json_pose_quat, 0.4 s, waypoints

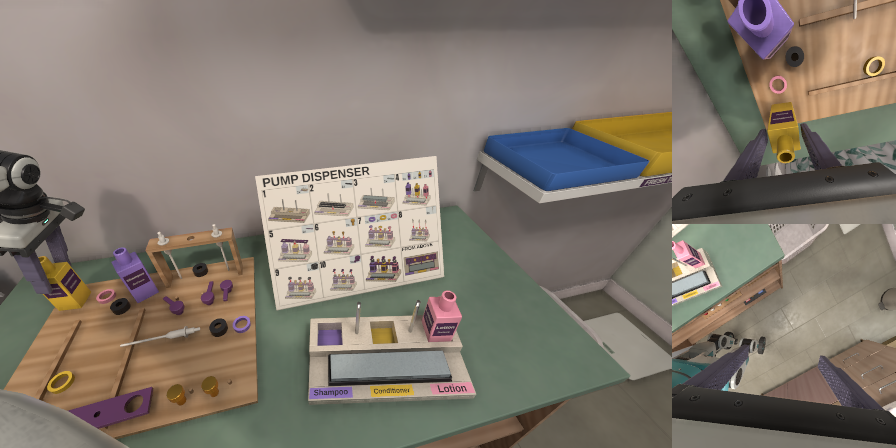R 297 -412 387, 0 0 -100, 0 -100 0, 128. L 262 781 100, -15 21 -97, -82 -58 0, 61. Base. Head 26 38. Camera 148 38 577, 71 34 -62, 44 -90 0
{"right": {"position": [0.297, -0.412, 0.387], "rotation": [0.001, -1.000, 0.000, 0.000], "gripper": 0.128}, "left": {"position": [0.262, 0.781, 0.100], "rotation": [0.061, -0.880, 0.457, 0.115], "gripper": 0.061}, "base": [0.000, 0.000, 0.000], "head": [0.453, 0.663]}

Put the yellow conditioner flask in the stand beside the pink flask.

{"left": {"position": [0.261, 0.781, 0.101], "gripper": 0.044}}
